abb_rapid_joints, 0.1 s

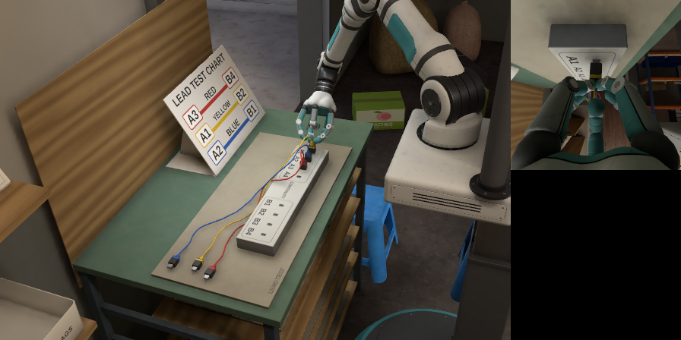R joints 42 55 91 -146 -72 -10, 482 -202 107, 0 72 -70, -59 56 58, 23, tips 0 -14 147, 14 -5 147, 14 19 146, 13 -17 93, -23 -8 147. Torso joints 810. Base. Camera -49 1282 1122, 36 -73 -58, -91 -40 -8
MoveAbsJ [42.2,55.0,91.3,-145.9,-71.8,-10.3], vmax, fine, tool0;
g_MoveTo 23.3;
Set_thumb [0.0,-13.9,146.8];
Set_index [13.6,-4.6,147.0];
Set_middle [14.1,19.4,146.5];
Set_ring [12.6,-16.8,93.1];
Set_little [-22.8,-7.7,146.7];
Set_torso [810.0];
Set_base [0.0,0.0,0.0];

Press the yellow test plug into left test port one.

MoveAbsJ [42.3,55.8,90.8,-145.9,-71.6,-10.6], vmax, fine, tool0;
Set_thumb [0.0,-14.8,146.8];
Set_index [13.5,-4.8,147.1];
Set_middle [14.3,19.5,146.4];
Set_ring [12.4,-17.1,93.7];
Set_little [-22.9,-7.8,146.7];
